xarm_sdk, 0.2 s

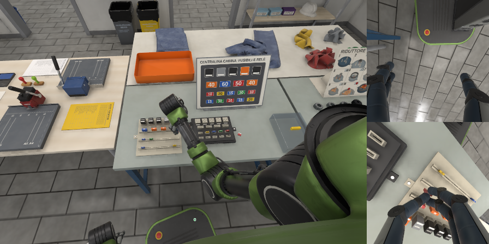R 545 -155 882, -8 18 -98, -45 87 19, 0, tips 0 -5 144, 12 8 147, -12 2 145. L 129 253 720, 4 2 -100, -99 11 -4, 126, tips 0 75 145, 12 -74 147, -12 -74 147. Base. Head -21 56. Camera 98 -25 1655, 52 -20 -83, -35 -94 0
right.set_servo_cartesian([545.4, -154.9, 882.3, 168.8, 0.7, -152.7])
right.set_gripper_position(0)
right.move_thumb(0.0, -4.7, 144.3)
right.move_index(11.5, 8.2, 146.5)
right.move_middle(-11.5, 1.7, 144.6)
left.set_servo_cartesian([129.5, 253.4, 720.1, -178.0, 1.5, -96.5])
left.set_gripper_position(850)
left.move_thumb(0.0, 75.2, 145.4)
left.move_index(11.5, -74.1, 146.5)
left.move_middle(-11.5, -74.1, 146.5)
base.move(0.0, 0.0, 0.0)
head.move(-20.7, 56.2)

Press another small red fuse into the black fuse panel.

right.set_servo_cartesian([529.4, -219.1, 882.7, 168.0, -0.1, -153.0])
right.move_thumb(0.0, 7.7, 137.9)
right.move_index(11.5, -5.8, 140.5)
right.move_middle(-11.5, -5.3, 141.3)
left.set_servo_cartesian([129.5, 253.5, 720.1, -178.0, 1.6, -96.5])
head.move(-20.7, 56.3)
